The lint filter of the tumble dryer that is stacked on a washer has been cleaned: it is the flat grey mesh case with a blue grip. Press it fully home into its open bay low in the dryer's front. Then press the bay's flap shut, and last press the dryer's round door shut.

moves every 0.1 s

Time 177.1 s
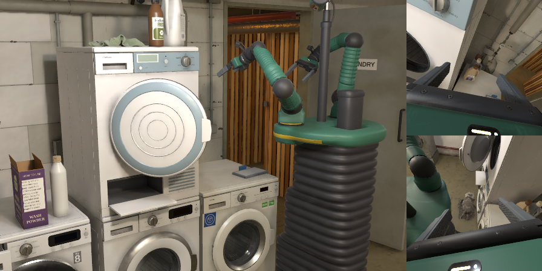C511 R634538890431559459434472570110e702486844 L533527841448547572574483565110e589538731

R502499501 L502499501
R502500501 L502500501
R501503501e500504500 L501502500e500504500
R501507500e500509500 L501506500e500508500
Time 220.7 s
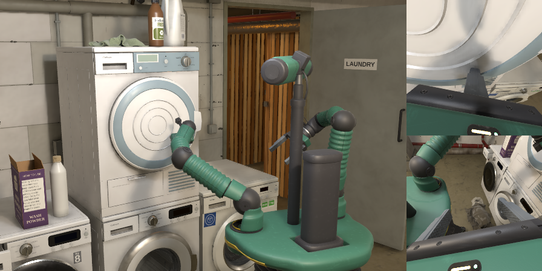C511 R587618745422559478455472585110e641567682 L466624817475554580595500530000e480605686

L490498519
L493498512501499501500
L494498508
L495498508
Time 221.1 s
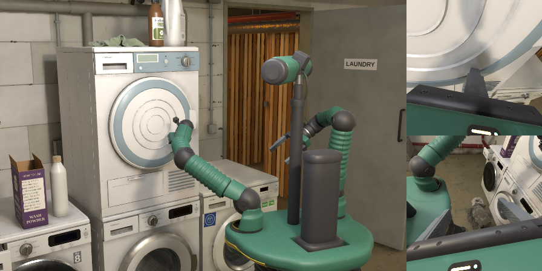C511 R587618744422559478455472584110e641567682 L462624825474554580595499532000e482607694

L495498509500499500500
L496498509
L497498506
hold
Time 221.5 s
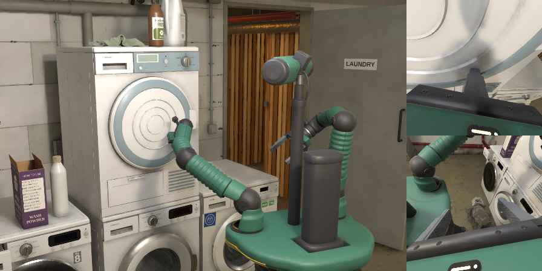C511 R588618744422559478455471584110e641567682 L462624826473555579595499533000e483608698

hold
hold
L505501495502500501540
L513504484502500501540
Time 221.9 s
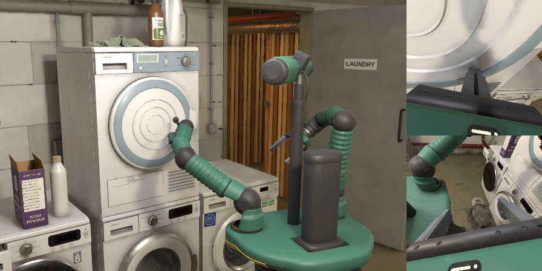C511 R587618744422559478455472584110e641566682 L462624826473554580594499533005e483607696

L521508471501500501540e490492467
L526507461500500500540e491491463
L529507459500501500540
L528509462499501500540
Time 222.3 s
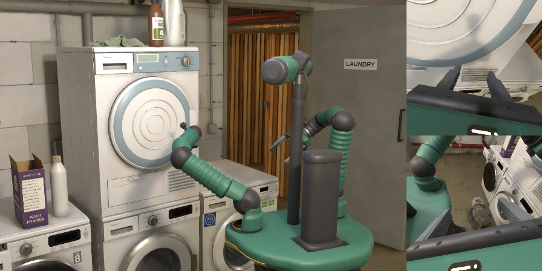C511 R587618744422559478455472584110e641566682 L473629810472552581595500533070e479603680

L522509470499500500540
L517506478499500499533
L510503488
L504500495
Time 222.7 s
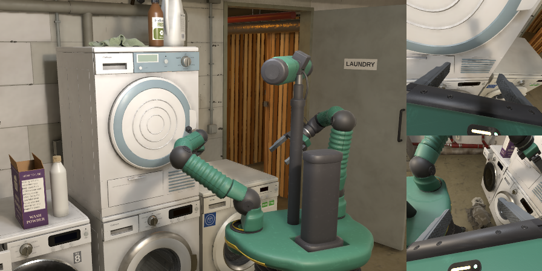C511 R587618744422559478455472584110e641566682 L479631802472553580594499533110e479600672

hold
hold
hold
hold
